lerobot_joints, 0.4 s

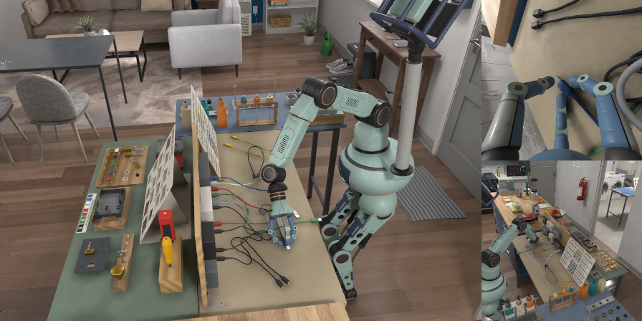R joints -29 50 92 78 40 47, 443 451 880, -6 73 -68, 7 -68 -73, 27, tips 0 -22 147, 19 10 147, -19 10 146. Torso joints 293. Base. Camera 707 1479 1965, -8 -82 -57, -99 11 -2
{"j1.pos": -28.9, "j2.pos": 49.7, "j3.pos": 91.9, "j4.pos": 77.6, "j5.pos": 40.3, "j6.pos": 46.6, "grip.pos": 19, "thumb_x.pos": 0.0, "thumb_y.pos": -21.8, "thumb_z.pos": 146.9, "index_x.pos": 18.8, "index_y.pos": 9.6, "index_z.pos": 146.9, "middle_x.pos": -18.9, "middle_y.pos": 9.9, "middle_z.pos": 146.3, "t1.pos": 293.3, "forward.pos": 0.0, "left.pos": 0.0, "turn_left.pos": 0.0}

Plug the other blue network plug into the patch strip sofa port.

{"j1.pos": -28.4, "j2.pos": 50.6, "j3.pos": 89.9, "j4.pos": 74.1, "j5.pos": 42.3, "j6.pos": 47.8, "grip.pos": 22, "thumb_x.pos": 0.0, "thumb_y.pos": -21.8, "thumb_z.pos": 146.9, "index_x.pos": 19.8, "index_y.pos": 13.3, "index_z.pos": 147.4, "middle_x.pos": -21.0, "middle_y.pos": 16.2, "middle_z.pos": 147.2, "t1.pos": 293.1, "forward.pos": 0.2, "left.pos": 0.0, "turn_left.pos": 0.0}
